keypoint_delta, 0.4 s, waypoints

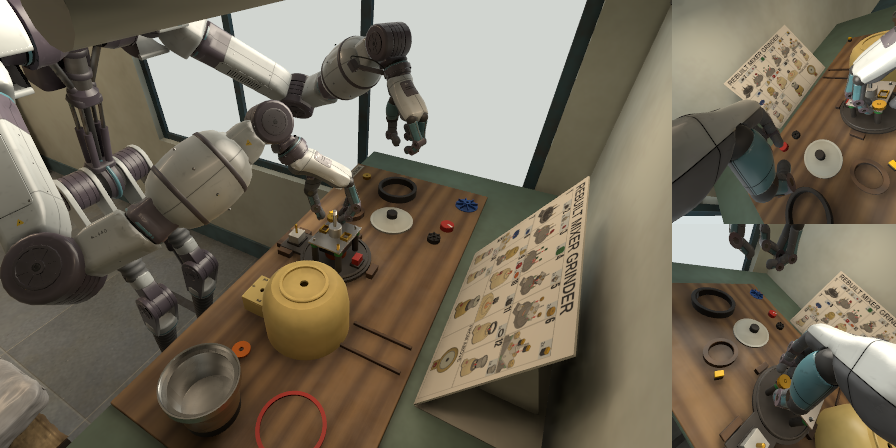R -18 517 695, 0 100 -1, 99 0 -12, 28, tips 21 34 153, 33 82 155, 9 83 155. L 159 433 846, 0 100 1, -50 -1 86, 13, tips 24 -35 133, 26 -82 136, 9 -55 92. Base. Camera 629, -1 62 78, 100 2 0

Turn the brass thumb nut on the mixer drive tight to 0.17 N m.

R501499497509500477492500526t500499500i500500500m500500500 L500499499498501505503501497t500500500i500499500m500500499 B500500500
